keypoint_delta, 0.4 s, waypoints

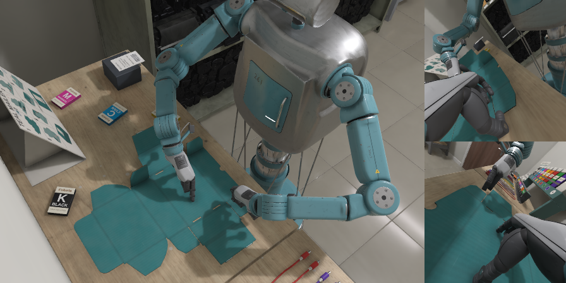R -28 1156 753, 0 100 -1, 45 -1 -89, 71, tips 15 -14 122, 15 101 125, 6 43 74. L 159 1146 672, 0 100 9, 66 7 -75, 26, tips 16 -19 107, 16 -76 108, 6 -44 75. Base. Camera 1169, 4 77 63, 100 -5 0

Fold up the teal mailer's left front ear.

R499512501498500507501502499t500501501i501508497m500500500 L498501499499499503505500497t500500500i500500500m500500500 B500500500
